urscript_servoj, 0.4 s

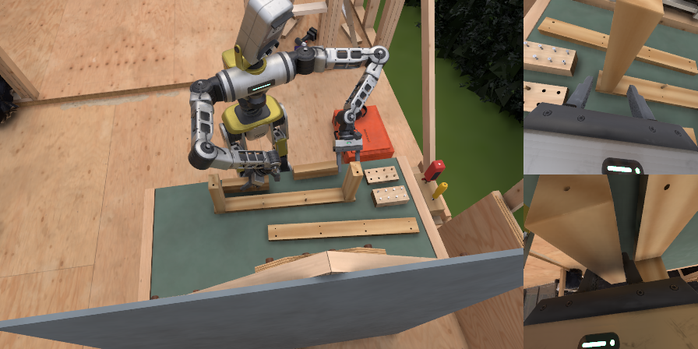R joints 94 21 -122 109 94 -96 15, 319 -188 62, -20 -58 -79, 94 -33 0, 38. L joints 90 71 -112 127 26 -40 70, 479 222 139, 74 -26 -62, -33 -94 0, 62. Torso joints 471. Base. Camera 1036 -355 1317, -49 17 -85, 39 92 -4
servoj([1.6412, 0.3710, -2.1319, 1.8972, 1.6389, -1.6807, 0.2676]) # right
rq_move(168) # right
servoj([1.5717, 1.2454, -1.9541, 2.2225, 0.4487, -0.6912, 1.2150]) # left
rq_move(112) # left
set_torso([0.471])
set_base([0.000, 0.000, 0.0000])

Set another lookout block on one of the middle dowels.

servoj([1.7138, 0.4128, -2.0799, 1.9624, 1.6943, -1.7214, 0.3015]) # right
rq_move(205) # right
servoj([1.5713, 1.2457, -1.9541, 2.2229, 0.4477, -0.6913, 1.2157]) # left
set_base([0.000, 0.000, -0.0002])
